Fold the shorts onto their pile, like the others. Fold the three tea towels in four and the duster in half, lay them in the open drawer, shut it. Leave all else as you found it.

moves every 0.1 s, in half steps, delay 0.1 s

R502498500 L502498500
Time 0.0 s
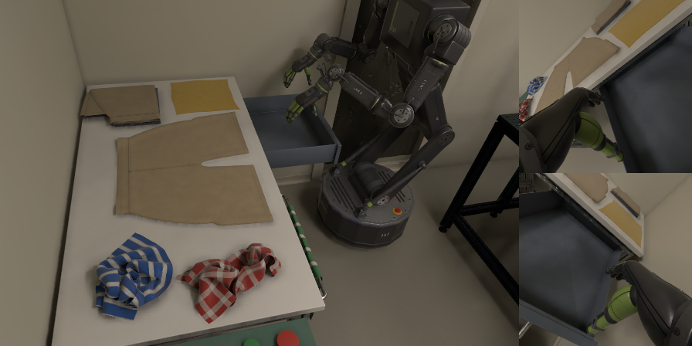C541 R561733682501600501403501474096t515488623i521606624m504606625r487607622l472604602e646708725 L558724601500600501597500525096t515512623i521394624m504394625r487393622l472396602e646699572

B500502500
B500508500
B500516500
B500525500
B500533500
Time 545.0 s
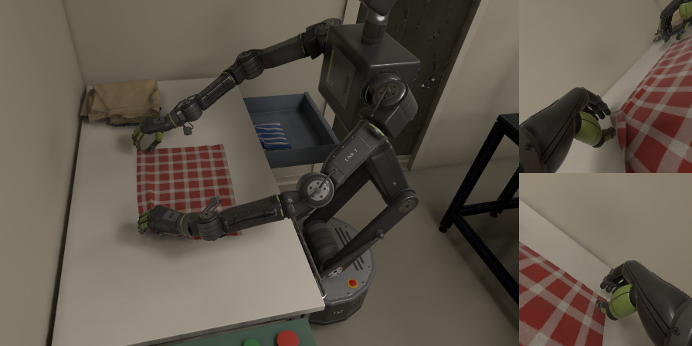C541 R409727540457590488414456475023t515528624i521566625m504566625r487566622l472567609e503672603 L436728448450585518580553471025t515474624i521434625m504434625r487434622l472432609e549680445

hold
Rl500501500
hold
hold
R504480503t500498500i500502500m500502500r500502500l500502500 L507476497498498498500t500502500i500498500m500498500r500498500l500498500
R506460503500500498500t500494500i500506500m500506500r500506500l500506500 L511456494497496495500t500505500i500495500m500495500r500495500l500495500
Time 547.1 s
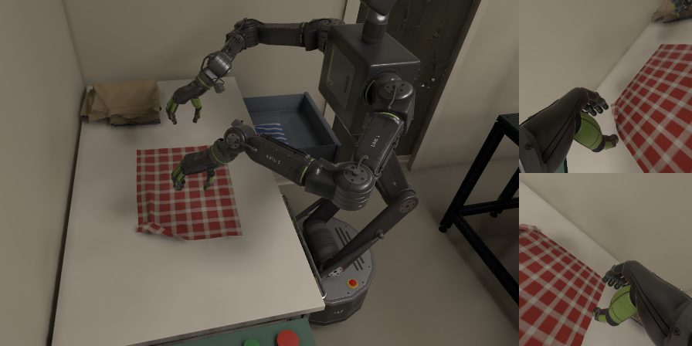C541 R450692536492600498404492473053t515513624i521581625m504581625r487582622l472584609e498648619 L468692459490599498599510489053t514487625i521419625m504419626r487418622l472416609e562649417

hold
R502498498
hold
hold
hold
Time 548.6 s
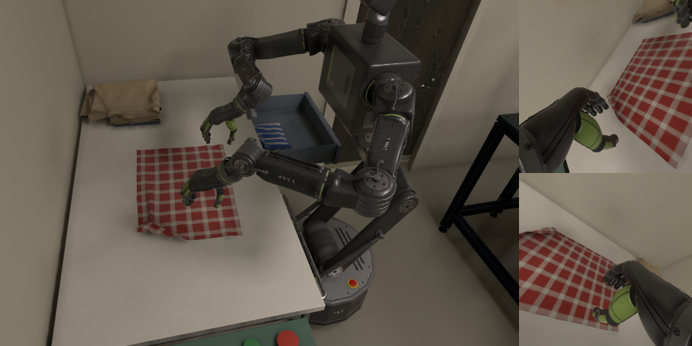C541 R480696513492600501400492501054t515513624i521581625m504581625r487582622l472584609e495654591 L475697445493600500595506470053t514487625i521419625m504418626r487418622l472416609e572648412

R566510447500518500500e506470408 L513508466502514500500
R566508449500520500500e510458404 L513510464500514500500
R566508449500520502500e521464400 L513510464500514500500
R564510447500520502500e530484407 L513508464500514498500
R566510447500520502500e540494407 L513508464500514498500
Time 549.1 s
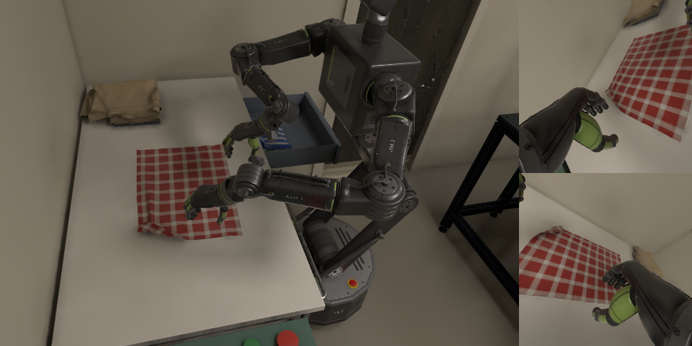C541 R498700498491600502402490519054t515513624i521581625m504581625r487582622l472584609e498648565 L478700435494600502590507458053t514487625i521419625m504418626r487418622l472416609e577649410

R564510449500520500500e543488413 L513508468502514500500
R553506459500516500500e539482429 L512506473500510500500
R538502473500510500500e532488448 L509502481500508500500
R520500489e518494472 L505500493
hold
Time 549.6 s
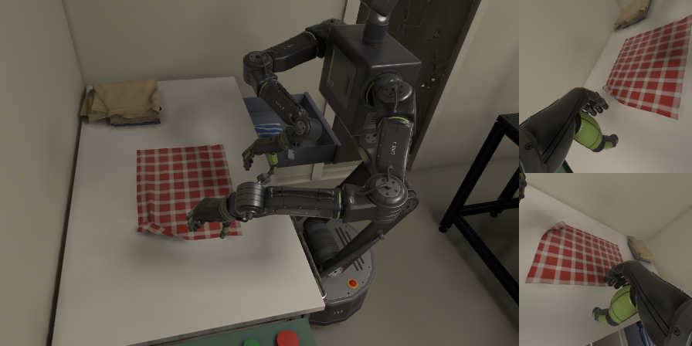C541 R512702486490599504406490533054t515513624i521581625m504581625r487582622l472584609e508645544 L481702426494600504586507449053t514487625i521419625m504418626r487418622l472416609e578650410

hold
R500498502500500500500
hold
hold
hold
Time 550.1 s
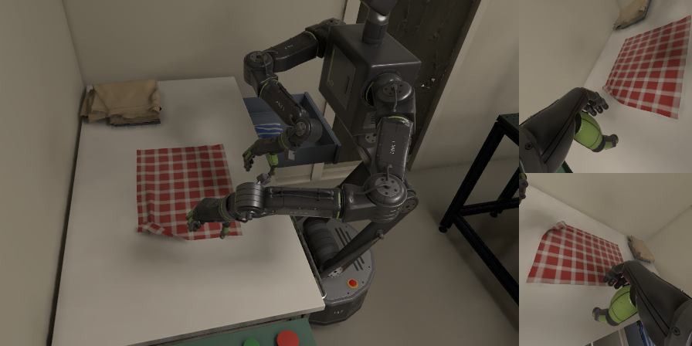C541 R512702486490599504406490533054t515513624i521581625m504581625r487582622l472584609e508645543 L481702426494600504586507449053t514487625i521419625m504418626r487418622l472416609e578650410

B500503495
B501508485
B501514474
R502498498 B502520465
B502526455
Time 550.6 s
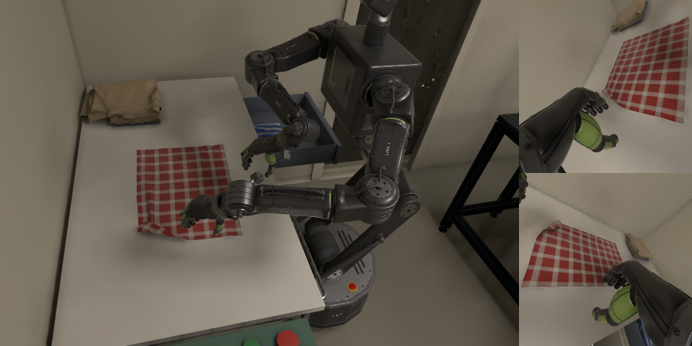C541 R510702487491599505408490538054t515513624i521581625m504581625r487582622l472584609e509645544 L476702429495600504583507444053t514487625i521419625m504418626r487418622l472416609e573650408

R502498500 B503530447
B504534439
B505537433
B505540428
B505542425
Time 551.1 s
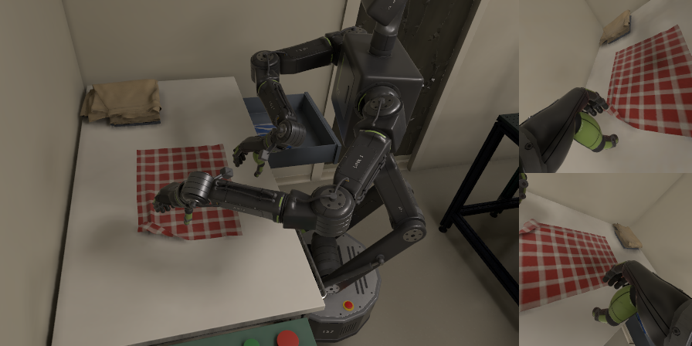C541 R501702489492599507421490560054t515513624i521581625m504581625r487582622l472584609e515645545 L453702442496600506566507425053t514487625i521419625m504418626r487418622l472416609e540650397

B505544422
B505544422
B506543422
B506542425
B505540428
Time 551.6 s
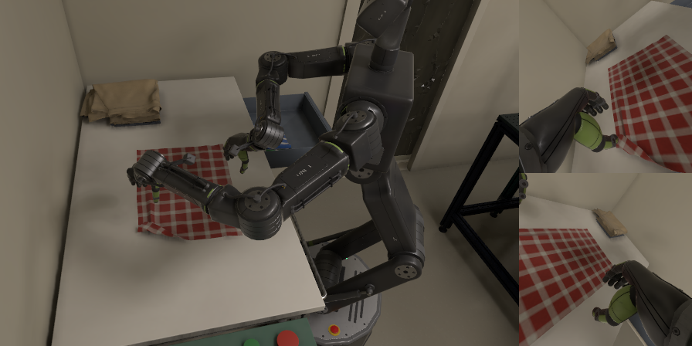C541 R493702494494599509440490579054t515513624i521581625m504581625r487582622l472584609e520645545 L434702462497600507544507410053t514487625i521419625m504418626r487418622l472416609e510650395

B504538433
B504534439
B503530446
B502525455
B502520464
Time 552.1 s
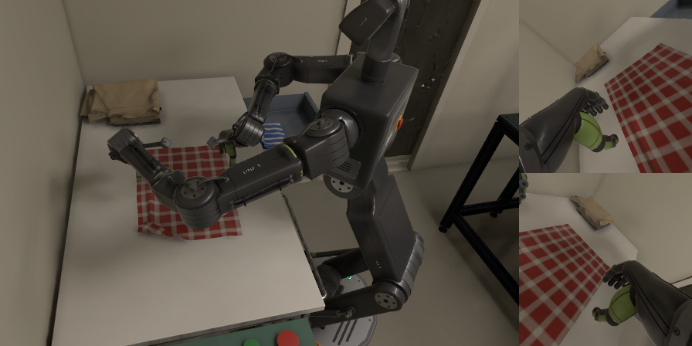C541 R486702501497599510460490591054t515513624i521581625m504581625r487582622l472584609e525645543 L422702483499600507521507403053t514487625i521419625m504418626r487418622l472416609e478650401

B501514474
B500509484
hold
hold
hold
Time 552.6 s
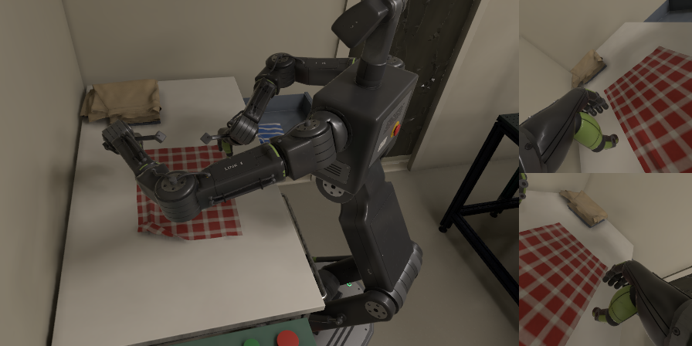C541 R485702503497599510466490594054t515513624i521581625m504581625r487582622l472584609e527645543 L419702490500600507514507401053t514487625i521419625m504418626r487418622l472416609e468650404

hold
hold
hold
hold
hold
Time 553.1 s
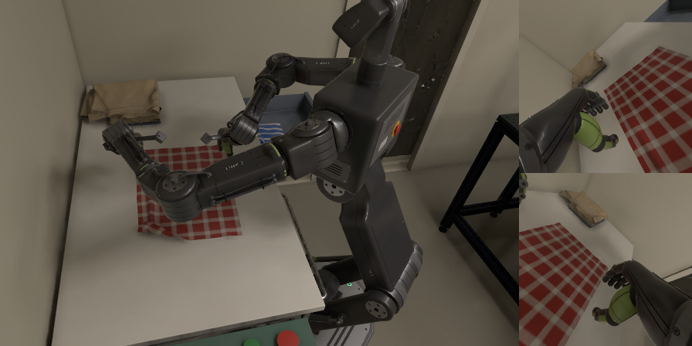C541 R485702503497599510466490594054t515513624i521581625m504581625r487582622l472584609e527645542 L419702490500600507515507401053t514487625i521419625m504418626r487418622l472416609e468650404

hold
hold
R504510503498502500500 L504508503
R504522503496502499500e504526501 L503522505498500500500
R501536504494504499500e508544501 L503538508496500499500
R503548507494506499500e512554502 L503546508496500501500
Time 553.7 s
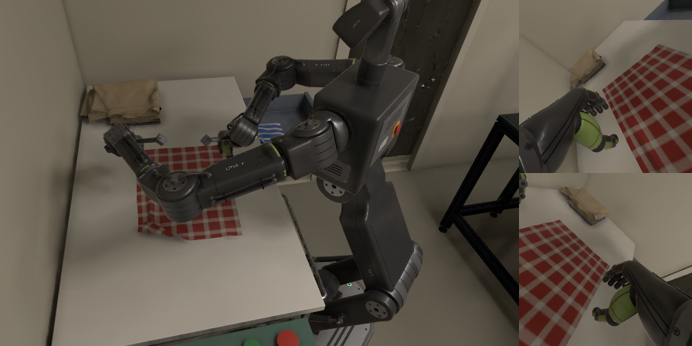C541 R485706503498600508467492594054t515513624i521581625m504581625r487582622l472584609e528647543 L419706490500600506515506401053t514487625i521419625m504418626r487418622l472416609e468651405

R503552505492506499500e516556502 L505550509496500501500
R504552503492504499500e518556501 L505552507496498501500
R503552505494504499500e518554499 L503552507496498499500
R503552505494504499500e519554495 L503552505496500499500
R502552502e520550491 L504550503
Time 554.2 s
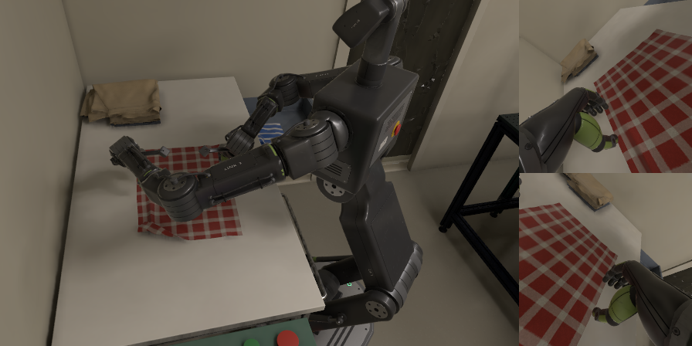C541 R485721505500600502472498596054t515513624i521581625m504581625r487582622l472584609e532662543 L420721492500600502515502401053t514487625i521419625m504418626r487418622l472416609e468656410

R502550500e520546487 L504548503
R502540500500500502500e516536488 L504540501
R502526500e511524492 L504528501
R504512501 L504512501
hold
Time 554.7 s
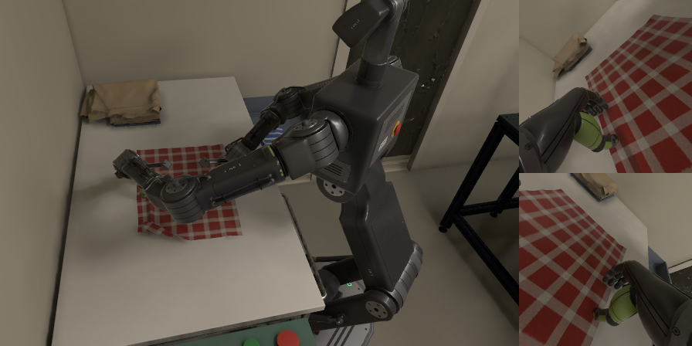C541 R485732505500600501472499596054t515513624i521581625m504581625r487582622l472584609e537674541 L420732492500600501515501401053t514487625i521419625m504418626r487418622l472416609e469662413

hold
R502498500
hold
hold
L502496502
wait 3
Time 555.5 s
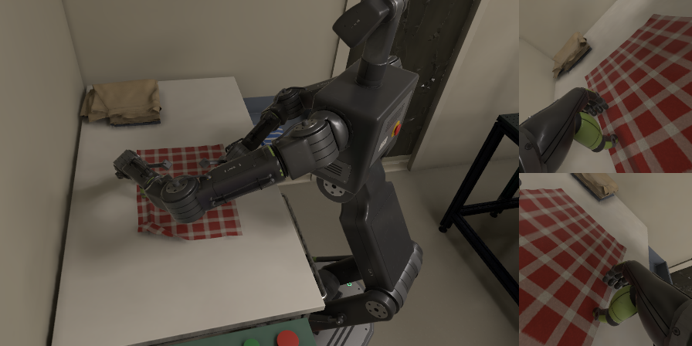C541 R485732505500600501472499596054t515513624i521581625m504581625r487582622l472584609e537674541 L420732493500600502515502401053t514487625i521419625m504418626r487418622l472416609e468662414

L502498500
R502500500 L502500500
R502502500 L504504501
R502504500 L504504501
L502502500t501501500
R504502501 L502504500
Lm501500500
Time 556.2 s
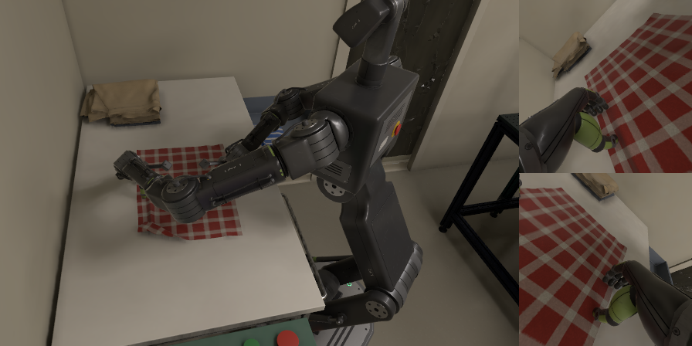C541 R485733505500600501472499596054t515512624i521581625m504581625r487582622l472584609e537674541 L420733493500600502515502401053t514487624i521419625m504419625r487418622l472416609e469663414

hold
hold
Rt500505500i500498500m500499500r500494500l500494500 L504504499t501495500i500503500m500501500r500506500l500506500
R502502502t500513499i500494500m500497500 Lt501486498i500507499m500504499
Rt501521497i500490499m500495499 Lt502477497i500511499m500506499
Rt501520497i500490499m500494499r500497500l500497500 Lt502478496i500511499m500507499r500504500l500503500
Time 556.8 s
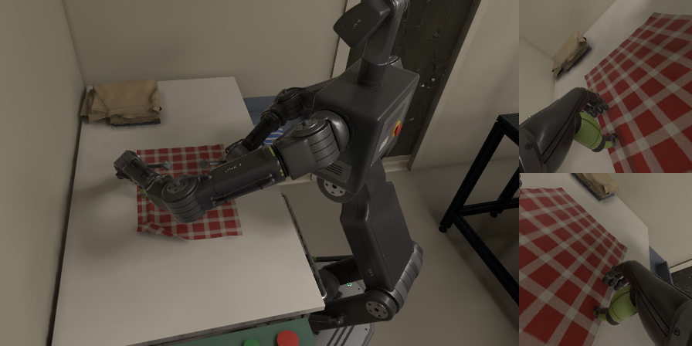C541 R485733505500600501472499596045t515519624i521578625m504580625r487577622l472579610e537674541 L420733493500600501515501401044t515482624i521423625m504421625r487423622l472422609e468663414

Rt501516497i500490499m500493499r500496500l500496500 L504504501t501484497i500509499m500507499r500505500l500505500
Rt500505499i500494499m500494500r500494500l500494500 Lt500496500m500506500r500507500l500507500
R502502498t500498501i500497500r500493500l500494500 Lt498518503i500492501m500497501r500497500l500497500
Rt499494502m500497501r500494500l500494500 Li500489502m499494502
R502498500i500501501 L502498500500500500500i500488502m499493502
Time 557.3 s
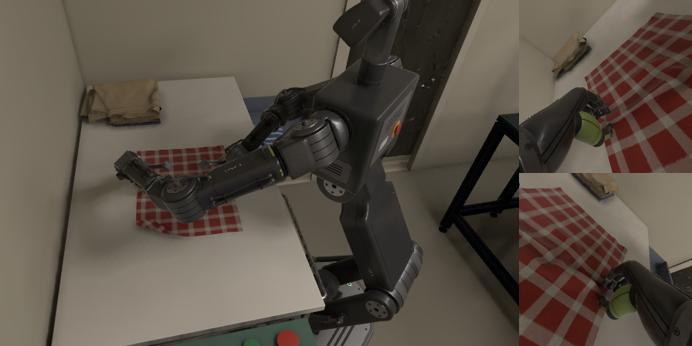C541 R485734505500600501473499596020t516534621i521567624m504572624r487570622l472572610e537674541 L420733493500600502515502401027t515471623i521429624m504427624r487427622l472425610e469663414

Ri500500501m500498501r500497500l500497500 Lt500511501i500492501m499495501
Rt500499501l500498500 L502500500t500508501m500497501
Ri500499500m500498500r500498500l500498500 Li500501500
Rt500501500i500499500l500498500 Lt501505501i500504499
Rt500500501r500498500l500498500
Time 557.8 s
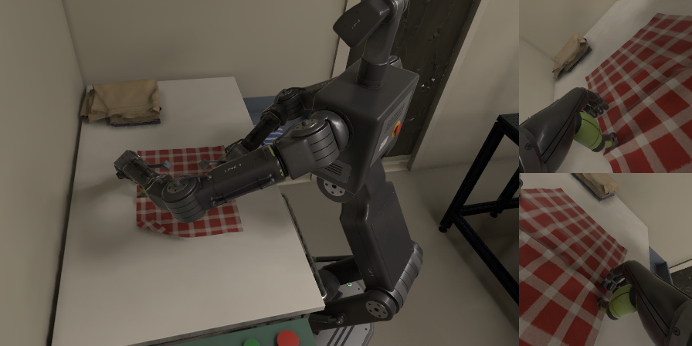C541 R485733505500600501472499596021t516532623i521567625m504569624r487565622l472568610e537674541 L420733494500600502515502401048t514484624i521420626m504422626r487423622l472421609e469663415

R504500501t500499500
Rt500498501 Li500501500m500500499
Rm500499501r500499500l500499500
Rt499497501 Lt501502500m500501499
Lt501501500
Rr500499500l501499500 Lt501500500m500501500
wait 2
Rt500497500m500499500r500502500l500502500 L504504499t501499500m500501500
R502502500t500496501i500500501r500504500l500504500
Rr500505500l500504500
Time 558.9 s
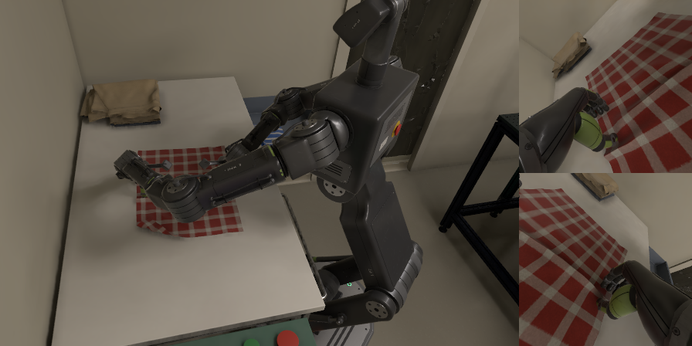C541 R485733505500600501472499596021t515531624i521566625m504568625r487563622l473565610e537674541 L420733494500600502515502401046t515485624i521424625m504423625r487423622l472421609e468663415

Rt500496501 Lt501498500
L504506499
Rt500496501i500501500
Rt500496501
Rt500495501 L502504498t502498501
Lt502497501
Rm500500501
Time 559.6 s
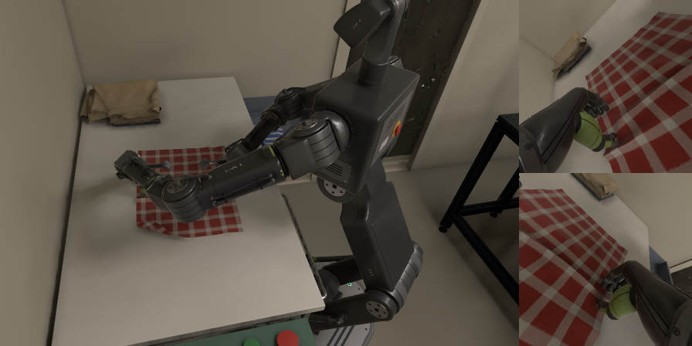C541 R485733505499600501472499596023t515528624i521567626m504567625r487568622l473569610e537674541 L420733493500600502515502401045t515484624i521424625m504424625r487423622l472421609e468663415

Rt500495501
hold
Rt500498501i500498500m500498500r500498500l500499500 Lt501494499i500502500m500502500r500503500l500501500
Rt500504499i500497499r500493500l500494500 Lt500494499i500501500m500501500r500505500l500506500
R502502498t501509498i500495499m500497499 Lt500497499r500502500l500501500
Rt501510498i500495499m500497499r500494500l500495500 L506504501t500495499i500502500m500501500r500504500l500505500
Rt500506498m500498499 Lt500499500i500501500r500501500l500501500
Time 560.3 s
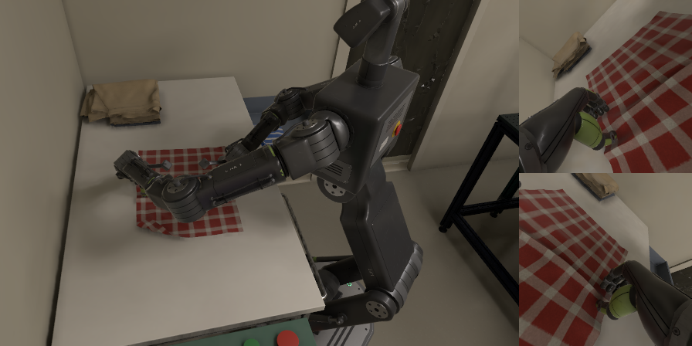C541 R485733505500600500472500596020t515530624i521564625m504565625r487562622l473564610e537674541 L420733493500600502515502401040t515480624i521425625m504425625r487427622l472425609e468663415

Rt500501500i500499500l500498500 Lt501496500i500502500r500503500l500504500
R504500501r500499500 Lt501488498i500506499m500503499
R504502501t500497501i500501500 Lt502479495i500510498m500506499r500502500
Rm500500501 Lt502480495i500510498m500506499r500502500l500502500
Rt499497501i500502501r500499500 L502502498t501489497m500505499r500504500l500503500
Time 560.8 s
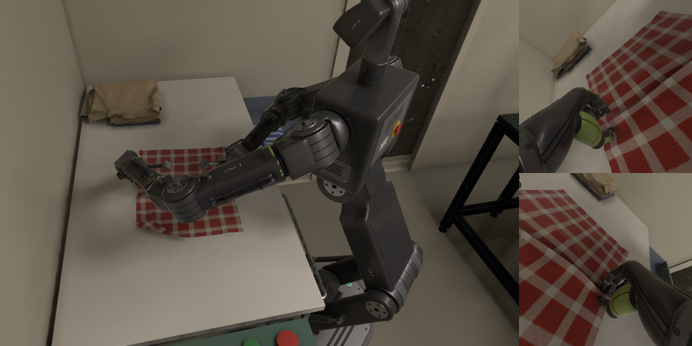C541 R485733505500600501472499596011t516535623i521561624m504563624r487559622l473561610e537674541 L420733494500600502515502401024t515469622i521431624m504428624r487430622l472428610e469663414

Rt499496501m500501501 L502502498t500500501i500503500m500503500r500505500l500505500
Rl500499500 Lt500505502i500501501m500501501
Ri500501500m500501500 L502504498t500506502i500500501r500503500l500503500
Rt500498501 Lt500505502r500502500l500503500
Lm500500501r500502500
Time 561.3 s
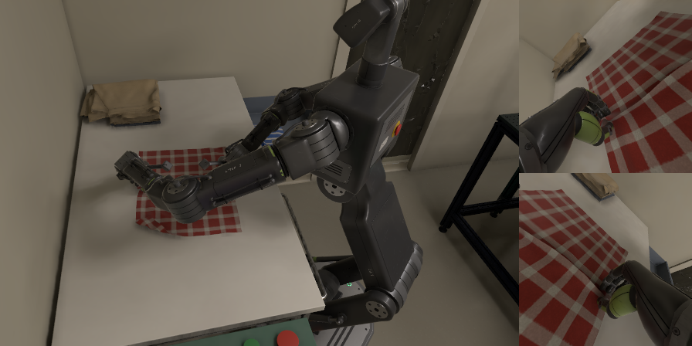C541 R485733505499600501472499596014t515533623i521562625m504563625r487558622l473560610e537674541 L420733494500600503515503401015t516465622i521435624m504433624r487435622l472433610e469663415

Rm500500501l500501500 L503506496t499504502i500498501r500501500l500501500
R502502502t500497501m500500501r500503500l500503500 Lt499507502i500497501m500498501r500497500l500497500
Ri500501501m500501501r500505500l500505500 L505506497t499510502i500496501m500497501r500494500l500494500
Rr500505500l500505500 Li500496501r500494500l500494500
R502502500t500496501 Lt500510502i500496501m500497501
Lt500510501i500496500
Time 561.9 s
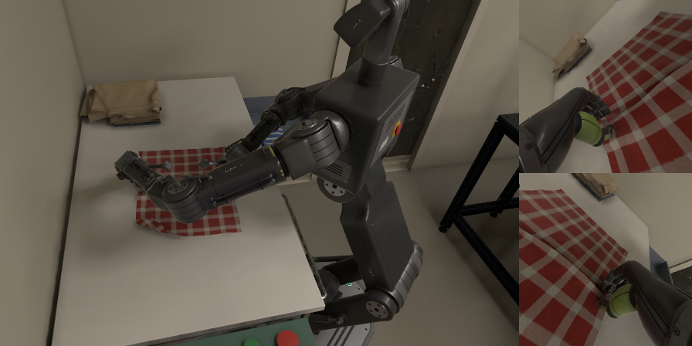C541 R485733505500600501472499596014t515533624i521562625m504563625r487563622l473564610e537674541 L420733494499600503515503401021t515469623i521433625m504432625r487432622l472430610e469663414

Rt500495501i500502500 L505506497t500510501
Rt500497501i500501500m500500501r500499500l500499500 Lt500506501i500501500m500501500r500502500l500502500
R502502500i501500500 Lt501497500i500503500r500506500l500506500
Ri500499500 Lt502487498i500508499m500503499
R502502500 Lt502479494i500511497m500505498
